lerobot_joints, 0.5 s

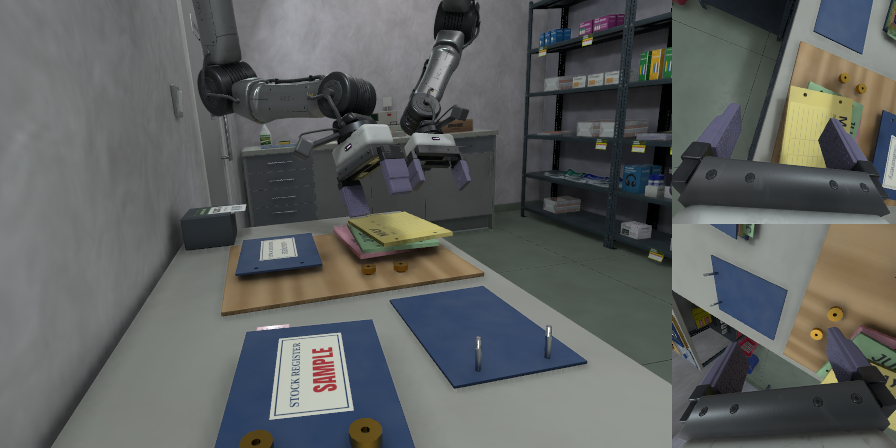R joints -18 3 -43 103 -20 -62 -77, 251 21 993, 42 17 -89, -74 -50 -45, 94. L joints -56 16 -25 108 -69 -32 -86, 57 184 978, 65 6 -76, 23 -97 12, 94. Torso joints 699. Base. Camera 877 -81 1119, -97 5 -25, 7 99 -7
{"right_j1.pos": -18.2, "right_j2.pos": 3.2, "right_j3.pos": -43.2, "right_j4.pos": 102.7, "right_j5.pos": -20.4, "right_j6.pos": -62.0, "right_j7.pos": -77.3, "right_grip.pos": 100, "left_j1.pos": -55.8, "left_j2.pos": 16.1, "left_j3.pos": -25.3, "left_j4.pos": 108.5, "left_j5.pos": -69.4, "left_j6.pos": -32.3, "left_j7.pos": -85.9, "left_grip.pos": 100, "t1.pos": 699.1, "forward.pos": 0.0, "left.pos": 0.0, "turn_left.pos": 0.0}

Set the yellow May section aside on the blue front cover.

{"right_j1.pos": -26.2, "right_j2.pos": 5.5, "right_j3.pos": -43.8, "right_j4.pos": 111.1, "right_j5.pos": -28.1, "right_j6.pos": -56.5, "right_j7.pos": -111.0, "right_grip.pos": 100, "left_j1.pos": -55.7, "left_j2.pos": 16.1, "left_j3.pos": -25.3, "left_j4.pos": 108.4, "left_j5.pos": -69.4, "left_j6.pos": -32.3, "left_j7.pos": -85.9, "left_grip.pos": 100, "t1.pos": 699.5, "forward.pos": 0.0, "left.pos": 0.0, "turn_left.pos": 0.0}
